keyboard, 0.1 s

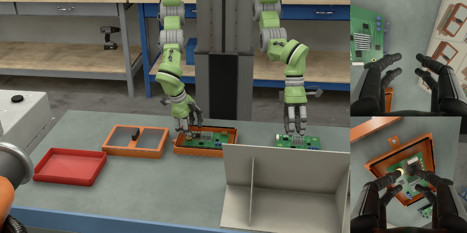R 20 844 1359, 28 95 15, 50 -29 81, 29, tips 18 -22 147, 18 23 147, -18 22 146, -18 -22 147. L 357 781 1218, 0 93 -36, -4 -36 -93, 28, tips 18 22 147, 18 -22 147, -18 -22 147, -18 22 147. Base. Camera 917, -3 50 86, 100 5 0

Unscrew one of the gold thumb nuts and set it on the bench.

R> i4 e11 j2 L> x1
